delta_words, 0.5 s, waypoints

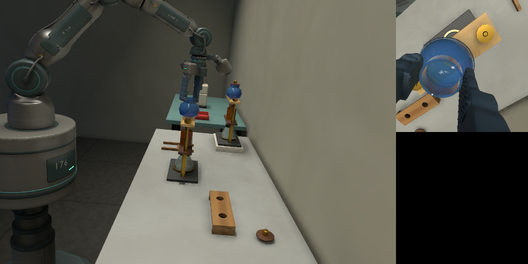R 8 229 1240, 0 100 0, 79 0 61, 49. Base. Camera 557, 3 29 96, 100 -10 0

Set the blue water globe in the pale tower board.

R down 8 tipaway 0 close 11 B500500500
